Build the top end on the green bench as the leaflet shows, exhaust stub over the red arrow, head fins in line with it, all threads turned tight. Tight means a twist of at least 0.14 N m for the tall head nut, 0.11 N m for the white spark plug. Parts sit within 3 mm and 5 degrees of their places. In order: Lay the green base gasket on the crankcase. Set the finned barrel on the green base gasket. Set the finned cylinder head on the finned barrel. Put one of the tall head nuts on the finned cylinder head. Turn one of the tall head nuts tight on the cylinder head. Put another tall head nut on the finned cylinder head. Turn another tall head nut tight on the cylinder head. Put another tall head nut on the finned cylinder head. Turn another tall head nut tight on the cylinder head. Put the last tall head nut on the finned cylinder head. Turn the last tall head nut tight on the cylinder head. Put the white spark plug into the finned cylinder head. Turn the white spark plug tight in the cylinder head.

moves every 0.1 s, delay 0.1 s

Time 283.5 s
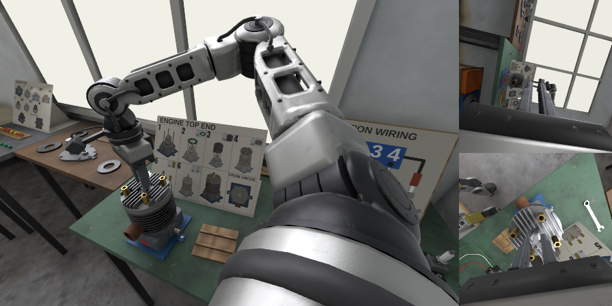C534 R443579333500600500419500558022e512506347 L369576229516500599500400500013e425583145 E440534

R500500500501444500500e500498499
R500500500500444500500
R500500500500443500500
R500500500500443500500e500500500
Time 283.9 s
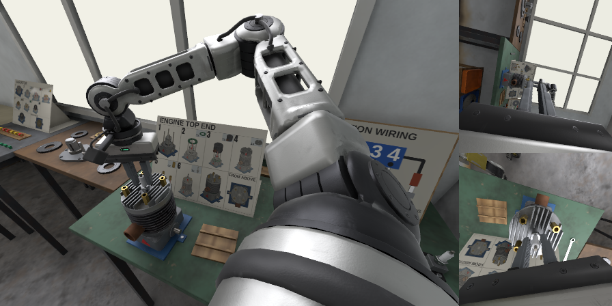C534 R443579333500600500402500479022e512506347 L369576229516500599500400500013e425583145 E440534

R500501500500443499500
R500500500500443500500
R500500500500447500500
R500500500500467500500
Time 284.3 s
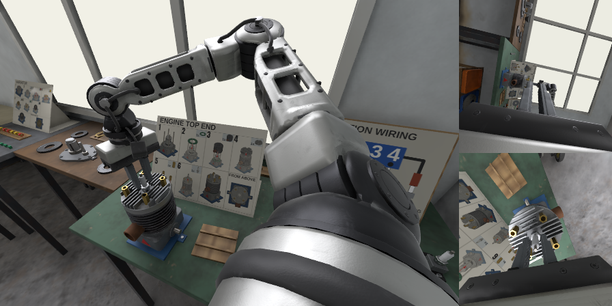C534 R443579333500600500450500414022e512506347 L369576229516500599500400500013e425583145 E440534

R500500500501488500500
R500500500
R500500500500500500486
hold
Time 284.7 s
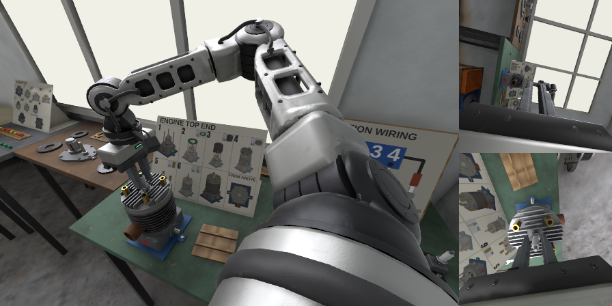C534 R443579333500600500468500405022e512507347 L369576229516500599500400500013e425583145 E440534

hold
hold
R500500500500504500500
R500500500500523500500
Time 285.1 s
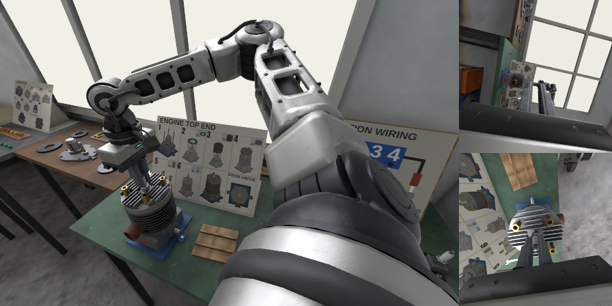C534 R443579333500600500467500405011e512507347 L369576229516500599500400500013e425583145 E440534

R500500500500544500500
R500500500500555500500
R500500500500557500500e499494497
R500500500500556500500
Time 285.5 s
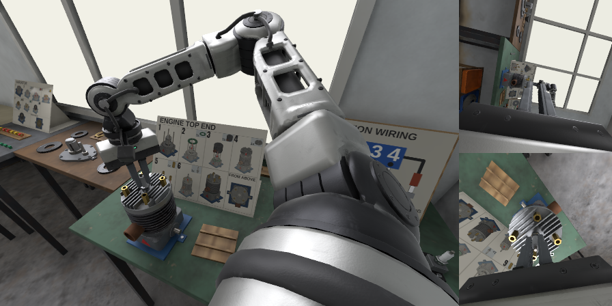C534 R443579333500600500418500443011e511504346 L369576229516500599500400500013e425583145 E440534

R500500500499556500500
R500500500500557501500
R500500500500557501500
R500500500499557500500e499493496
